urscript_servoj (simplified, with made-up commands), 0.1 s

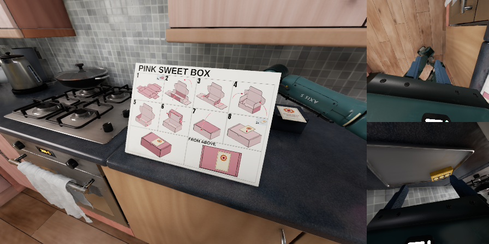R joints 82 60 -70 90 -100 62 18, 617 -316 83, 63 23 -74, -24 97 10, 106. L joints 114 81 -77 133 -60 113 -81, 264 308 134, 0 0 -100, 64 -77 0, 36. Torso joints 319. Base. Camera 117 -17 356, 82 -16 -55, -19 -98 0
right: servoj([1.4373, 1.0468, -1.2158, 1.5700, -1.7539, 1.0790, 0.3132])
right: rq_move(9)
left: servoj([1.9950, 1.4140, -1.3479, 2.3291, -1.0467, 1.9742, -1.4143])
left: rq_move(172)
set_torso([0.319])
set_base([0.000, 0.000, 0.0000])

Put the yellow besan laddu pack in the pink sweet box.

right: servoj([1.4262, 0.9015, -1.2359, 1.4563, -1.8520, 1.0081, 0.3204])
set_base([0.000, 0.000, -0.0004])
